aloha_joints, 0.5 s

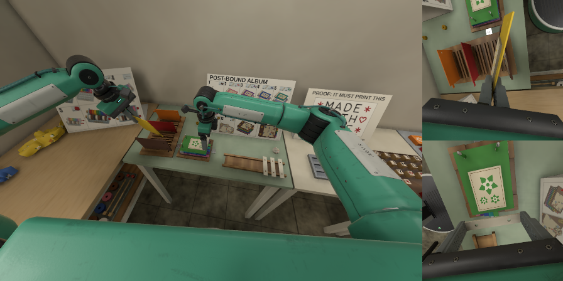R joints 78 11 -84 91 -102 94 -4, 554 50 897, 0 -1 -100, 99 -12 0, 100. L joints 82 69 -72 115 92 -85 107, 542 334 1012, 19 -20 -96, -86 45 -26, 5. Torso joints 605. Camera 132 7 1391, 64 4 -77, 6 -100 0
[1.424, 1.211, -1.258, 2.004, 1.603, -1.475, 1.867, 0.04, 1.369, 0.197, -1.469, 1.591, -1.775, 1.639, -0.077, 0.90, 0.605]

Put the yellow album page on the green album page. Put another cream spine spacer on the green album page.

[1.365, 1.259, -1.214, 1.966, 1.766, -1.385, 1.512, 0.00, 1.384, -0.042, -1.483, 1.330, -1.788, 1.615, -0.098, 0.85, 0.605]
